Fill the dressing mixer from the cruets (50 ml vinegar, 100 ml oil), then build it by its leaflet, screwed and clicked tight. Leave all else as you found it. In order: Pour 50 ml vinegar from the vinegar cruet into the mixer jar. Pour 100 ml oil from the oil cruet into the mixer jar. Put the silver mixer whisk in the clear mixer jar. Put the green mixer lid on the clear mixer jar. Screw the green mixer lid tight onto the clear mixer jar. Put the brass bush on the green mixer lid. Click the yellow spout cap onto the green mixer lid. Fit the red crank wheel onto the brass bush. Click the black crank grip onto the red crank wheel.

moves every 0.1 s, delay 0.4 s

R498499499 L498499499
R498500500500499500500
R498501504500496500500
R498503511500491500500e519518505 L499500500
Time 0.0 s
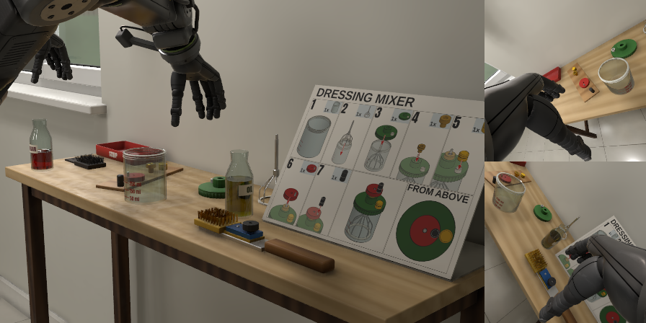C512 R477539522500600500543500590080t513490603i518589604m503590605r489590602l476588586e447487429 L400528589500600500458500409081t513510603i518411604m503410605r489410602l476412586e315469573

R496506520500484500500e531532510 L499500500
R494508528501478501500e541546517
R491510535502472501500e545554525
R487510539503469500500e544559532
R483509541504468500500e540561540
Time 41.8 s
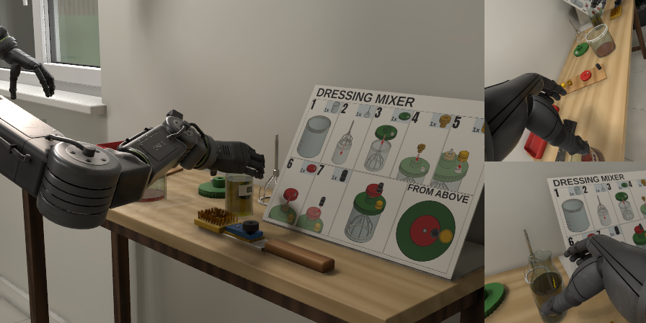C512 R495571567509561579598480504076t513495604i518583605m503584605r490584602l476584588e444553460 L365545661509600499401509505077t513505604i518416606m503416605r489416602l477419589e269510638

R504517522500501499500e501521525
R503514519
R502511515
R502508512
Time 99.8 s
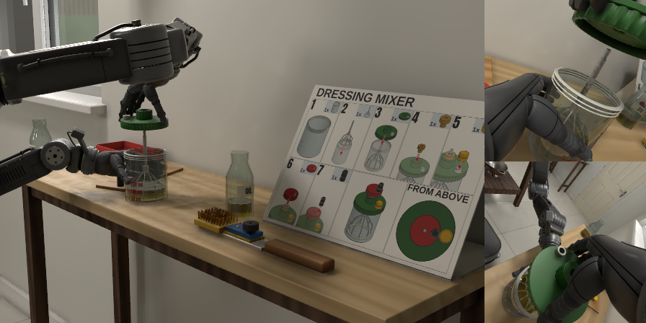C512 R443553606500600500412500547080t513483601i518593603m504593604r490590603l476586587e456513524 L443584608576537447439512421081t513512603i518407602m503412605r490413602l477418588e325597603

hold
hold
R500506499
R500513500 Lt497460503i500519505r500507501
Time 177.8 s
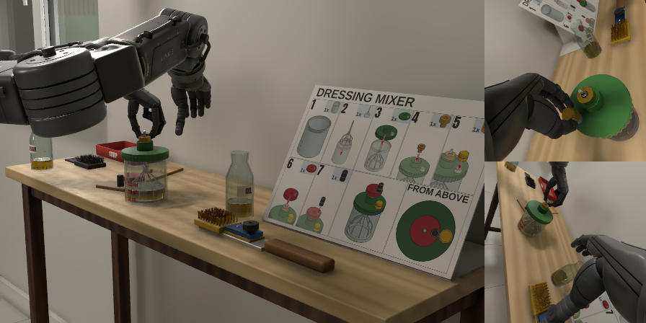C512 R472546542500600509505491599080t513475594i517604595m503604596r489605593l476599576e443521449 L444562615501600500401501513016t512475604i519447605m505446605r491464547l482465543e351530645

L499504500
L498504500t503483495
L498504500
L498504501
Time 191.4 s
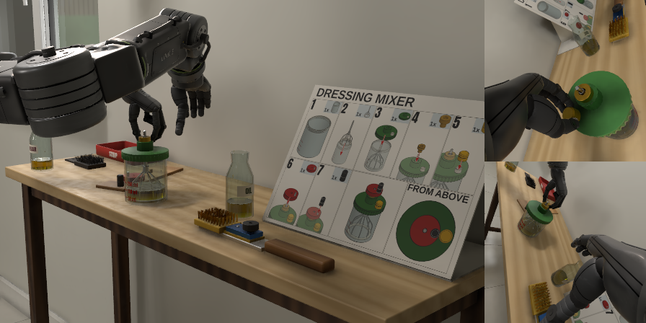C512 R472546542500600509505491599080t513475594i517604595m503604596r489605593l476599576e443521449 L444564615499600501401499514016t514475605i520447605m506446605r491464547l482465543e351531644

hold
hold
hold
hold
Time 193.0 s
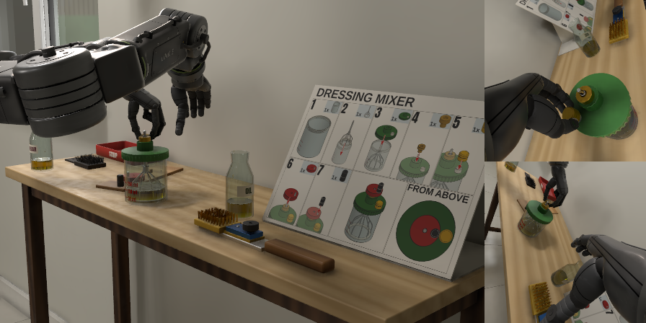C512 R472546542500600509505491599080t513475594i517604595m503604596r489605593l476599576e443521449 L443563615499600501401499514015t513475604i520447605m505446605r491464547l482465543e351530644

hold
hold
hold
L498501500
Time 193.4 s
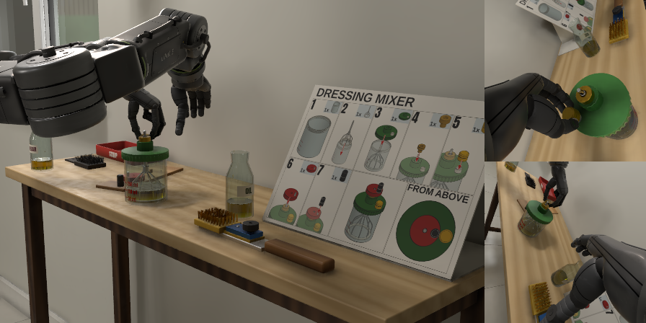C512 R472546542500600509505491599080t513475594i517604595m503604596r489605593l476599576e443521449 L443563615499600501401499514015t513475604i520447605m505446605r491464547l482465543e351530644

L498502500
L498504500
L498504500
hold
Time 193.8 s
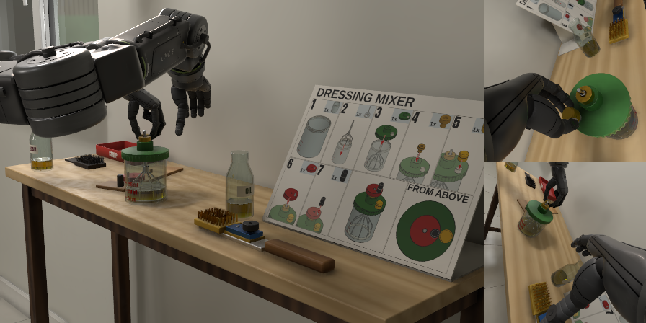C512 R472546542500600509505491599080t513475594i517604595m503604596r489605593l476599576e443521449 L443563615499600501401499514015t513475604i520447605m505446605r491464547l482465543e351530644

hold
hold
hold
hold
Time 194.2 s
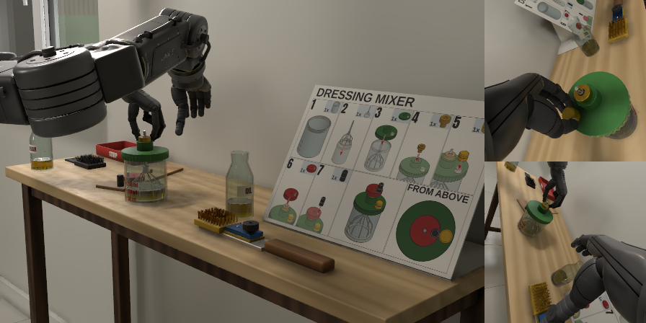C512 R472546542500600509505491599080t513475594i517604595m503604596r489605593l476599576e443521449 L443564615499600501401499514015t513475604i520447605m505446605r491464547l482465543e351531644

hold
hold
hold
hold
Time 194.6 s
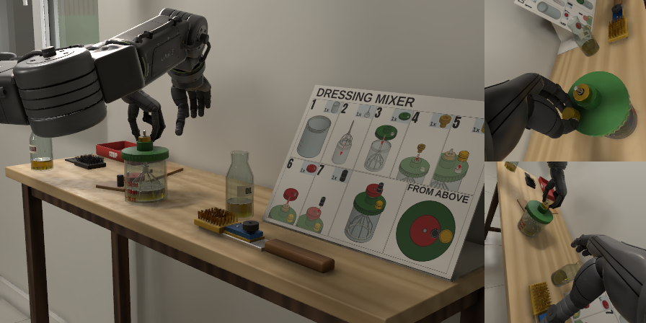C512 R472546542500600509505491599080t513475594i517604595m503604596r489605593l476599576e443521449 L443564615499600501401499514015t513475604i520447605m505446605r491464547l482465543e351531644

hold
hold
hold
hold
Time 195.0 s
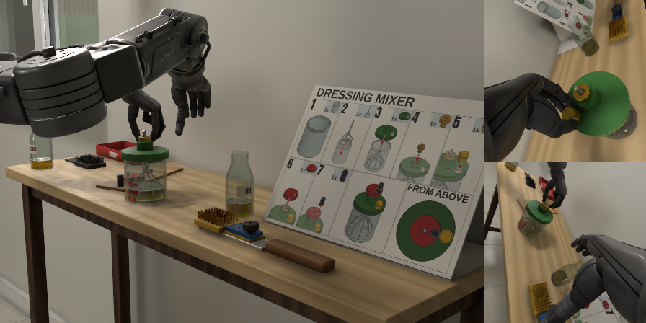C512 R472546542500600509505491599080t513475594i517604595m503604596r489605593l476599576e443521449 L443564615499600501401499514015t513475604i520447605m505446605r491464547l482465543e351531644

hold
hold
hold
hold
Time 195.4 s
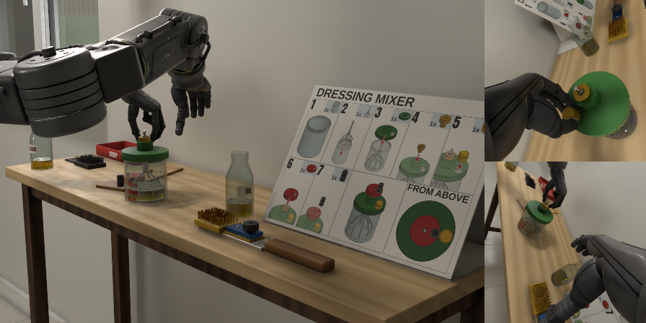C512 R472546542500600509505491599080t513475594i517604595m503604596r489605593l476599576e443521449 L443564615499600501401499514015t513475604i520447605m505446605r491464547l482465543e351531644

hold
hold
L499501500t501480493i498510497m500510496
L499503500t502474489i498514495m500513494e500499500
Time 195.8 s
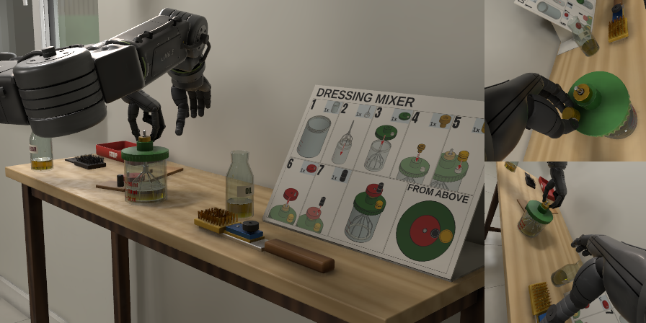C512 R472546542500600509505491599080t513475594i517604595m503604596r489605593l476599576e443521449 L443564615499600501401499514015t513475604i520447605m505446605r491464547l482465543e351531644

L498505500t502473488m500514493
L498506500t503472488i497515494m499515493
L498507500
L498508500
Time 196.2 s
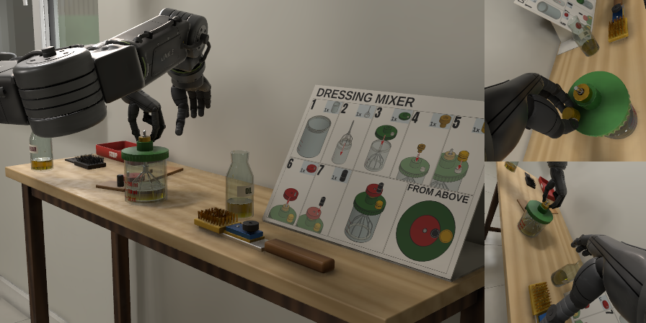C512 R472546542500600509505491599080t513475594i517604595m503604596r489605593l476599576e443521449 L443565615499600501401499514015t513475604i520447605m505446605r491464547l482465543e351531644

L499509501
R499500501 L499510501
hold
L498509501
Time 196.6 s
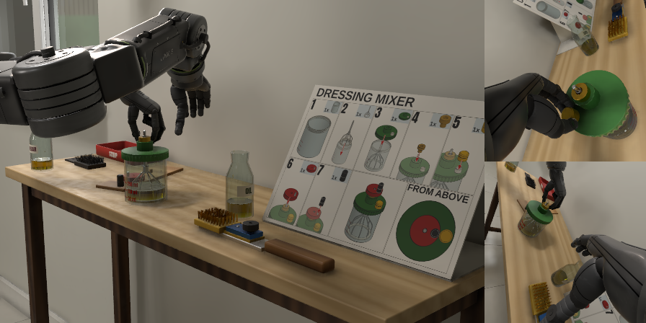C512 R472546542500600509505491599080t513475594i517604595m503604596r489605593l476599576e443521449 L443566615500600501401500514015t512474604i519448605m505447605r491464547l482465543e351531645

hold
Lt505471487i499513495
hold
hold
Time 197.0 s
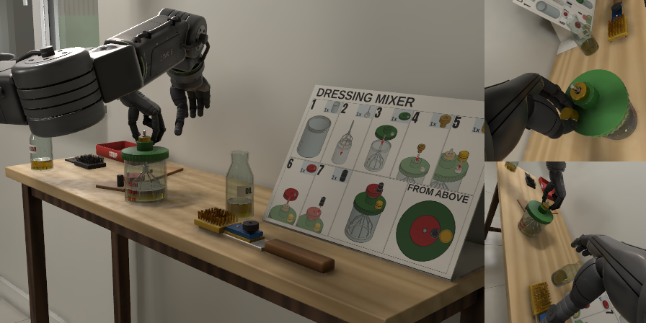C512 R472546542500600509505491599080t513475594i517604595m503604596r489605593l476599576e443521449 L444566615500600501401500514015t512475604i518448604m505447604r491464547l482465543e351531644

hold
L498504501
L498500500
L498498500
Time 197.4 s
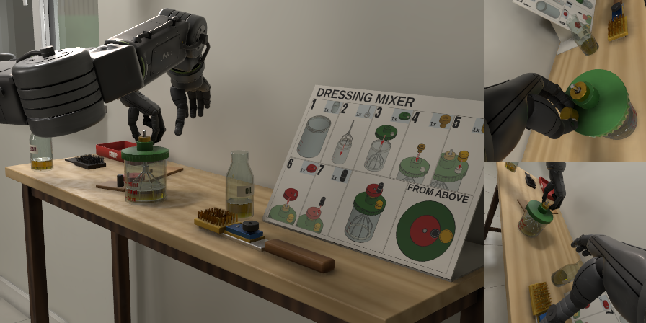C512 R472546542500600509505491599080t513475594i517604595m503604596r489605593l476599576e443521449 L443566615500600501401500514014t512475604i519449604m505447604r491464547l482465543e351531644

L498497500
L498497500
L498497500
hold
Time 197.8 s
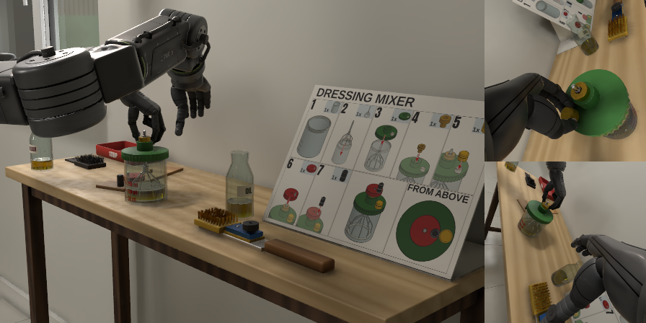C512 R472546542500600509505491599080t513475594i517604595m503604596r489605593l476599576e443521449 L443566615500600501401500514014t512475604i520448604m505447605r491464547l482465543e351531644

hold
hold
Lt502471487i498514495
hold
